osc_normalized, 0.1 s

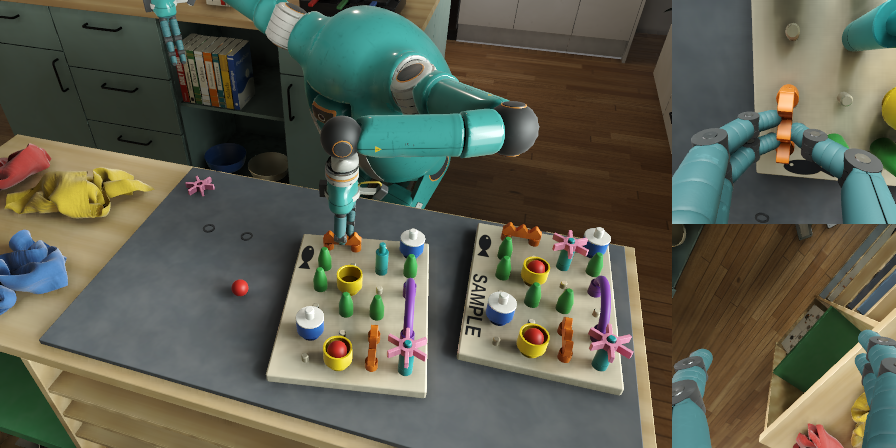R 363 -377 1057, 0 1 -100, 32 95 1, 126, tips 0 -75 146, 12 74 147, -12 74 147. L 426 355 919, -5 -5 -100, 76 65 -7, 5, tips 0 12 144, 12 -11 146, -12 -10 146. Base. Camera 983 977 1661, -50 -57 -65, -75 67 -2

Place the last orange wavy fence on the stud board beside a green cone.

[0.000, 0.000, 0.000, 0.000, 0.000, 0.000, -1.00, 0.000, 0.000, 0.000, 0.000, 0.000, 0.000, 0.000, 0.000, 0.000, -0.001, 0.003, -0.022, 0.000, 0.000, 0.000, 1.00, 0.000, 0.000, 0.000, 0.000, 0.000, 0.000, 0.000, 0.000, 0.000, 0.000, 0.000, 0.000]
